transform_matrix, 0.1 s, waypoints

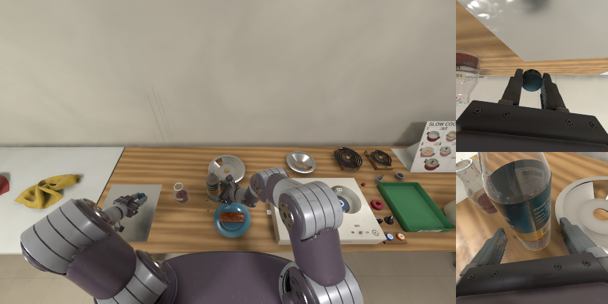R 491 58 68, 48 69 -54, 82 -57 0, 94. L 446 426 73, 77 -22 -61, 36 93 12, 33. Base. Head 0 49. Camera 21 2 894, 66 0 -75, 0 -100 0
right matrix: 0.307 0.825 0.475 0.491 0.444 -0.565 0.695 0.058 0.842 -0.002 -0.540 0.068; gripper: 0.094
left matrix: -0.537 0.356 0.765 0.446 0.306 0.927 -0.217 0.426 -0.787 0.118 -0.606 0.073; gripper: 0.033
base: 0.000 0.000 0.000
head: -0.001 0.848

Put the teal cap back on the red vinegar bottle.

right matrix: 0.307 0.821 0.480 0.507 0.442 -0.570 0.692 0.080 0.843 0.000 -0.539 0.045
left matrix: -0.535 0.357 0.766 0.445 0.305 0.927 -0.218 0.426 -0.787 0.117 -0.605 0.073; gripper: 0.027
head: -0.012 0.847
